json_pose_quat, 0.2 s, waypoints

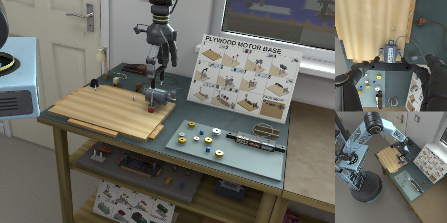R 594 307 174, 3 0 -100, 65 76 2, 106, tips 0 -68 175, 30 95 176, 0 61 178, -30 94 176. Base. Camera 206 -774 615, 33 81 -48, 94 -33 8
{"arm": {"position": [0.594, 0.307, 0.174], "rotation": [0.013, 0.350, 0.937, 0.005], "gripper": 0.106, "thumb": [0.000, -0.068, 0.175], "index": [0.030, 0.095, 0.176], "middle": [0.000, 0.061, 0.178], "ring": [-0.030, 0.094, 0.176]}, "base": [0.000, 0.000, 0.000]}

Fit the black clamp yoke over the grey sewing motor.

{"arm": {"position": [0.594, 0.307, 0.160], "rotation": [0.015, 0.349, 0.937, 0.006], "gripper": 0.091, "thumb": [0.000, -0.054, 0.176], "middle": [0.000, 0.040, 0.177]}, "base": [0.000, 0.000, -0.001]}
